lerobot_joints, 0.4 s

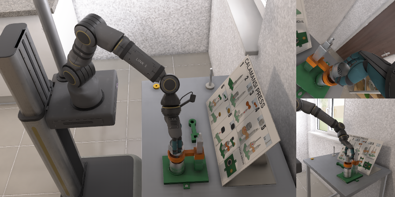R joints 38 22 8 100 -48 48 89, 422 -319 987, 0 0 -100, 0 -100 0, 43, tips 13 11 105, 18 66 105, 3 66 105. Torso joints 558. Base. Camera 383 -985 1896, -4 70 -71, 100 -1 -8
{"j1.pos": 38.0, "j2.pos": 21.8, "j3.pos": 7.8, "j4.pos": 100.1, "j5.pos": -48.0, "j6.pos": 48.3, "j7.pos": 88.7, "grip.pos": 53, "thumb_x.pos": 13.0, "thumb_y.pos": 11.0, "thumb_z.pos": 104.6, "index_x.pos": 18.3, "index_y.pos": 66.4, "index_z.pos": 105.0, "middle_x.pos": 3.2, "middle_y.pos": 66.4, "middle_z.pos": 105.1, "t1.pos": 558.2, "forward.pos": 0.0, "left.pos": 0.0, "turn_left.pos": 0.0}

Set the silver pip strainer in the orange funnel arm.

{"j1.pos": 38.0, "j2.pos": 22.0, "j3.pos": 7.7, "j4.pos": 100.6, "j5.pos": -48.2, "j6.pos": 47.4, "j7.pos": 89.3, "grip.pos": 35, "thumb_x.pos": 13.8, "thumb_y.pos": 22.7, "thumb_z.pos": 103.5, "index_x.pos": 17.9, "index_y.pos": 58.8, "index_z.pos": 104.1, "middle_x.pos": 3.4, "middle_y.pos": 61.9, "middle_z.pos": 104.2, "t1.pos": 558.2, "forward.pos": 0.1, "left.pos": -0.2, "turn_left.pos": 0.0}
